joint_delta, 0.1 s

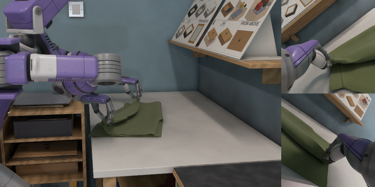R joints 121 -5 -111 126 -143 115 -47, 387 87 60, 34 -2 -94, 94 -5 34, 0, tips 16 36 125, 22 51 126, 5 51 127, -12 47 122. L joints -30 86 41 97 79 -7 7, 533 489 51, 42 -2 -91, -91 6 -42, 0, tips 15 -35 125, 21 -50 126, 2 -50 127, -12 -47 122. Torso joints 346. Base. Camera 411 -1225 463, 8 97 -22, 100 -8 1

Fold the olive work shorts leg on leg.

R493496488498492501509501t506545473i496471484m500484491r500500500 L498500497499500507499500t507455474i496528484m504517490r500500500 B500500500
